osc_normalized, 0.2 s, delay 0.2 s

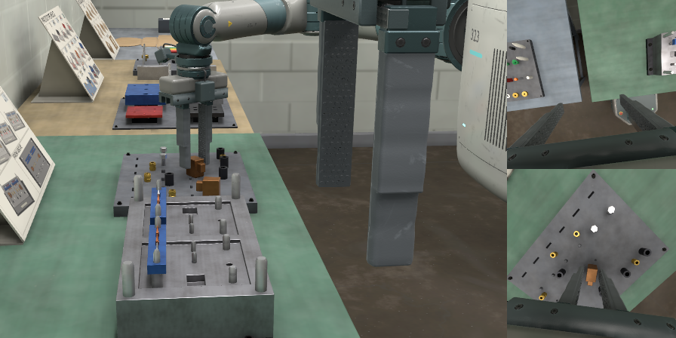R 511 -435 33, 0 0 -100, -83 -55 0, 34. L 446 503 278, 0 0 -100, 0 -100 0, 128. Base. Camera 570 937 435, -12 -95 -29, -99 12 1

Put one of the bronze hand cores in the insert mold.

[-0.003, 0.001, 0.003, 0.000, 0.000, 0.000, 1.00, 0.000, 0.000, 0.000, 0.000, 0.000, 0.000, -1.00, 0.000, 0.000, 0.000]
